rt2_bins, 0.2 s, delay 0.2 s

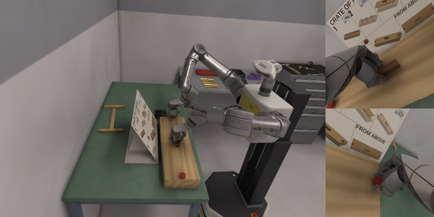R 554 -190 84, 0 0 -100, 92 -39 0, 21, tips 15 30 134, 26 68 135, 6 67 135, -11 47 60. L 567 88 83, 1 0 -100, -100 3 -1, 15, tips 16 -34 133, 27 -65 135, 9 -65 135, -11 -47 60. Base. Camera 799 1021 866, -12 -85 -51, -99 10 7

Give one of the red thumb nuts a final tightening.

0 128 128 128 128 128 126 240 128 128 127 128 128 128 128 128 128 128 128 128 128 128 128 128 128 128 254 128 128 128 128 128 128 128 128 128 128 128 128 128 128 128
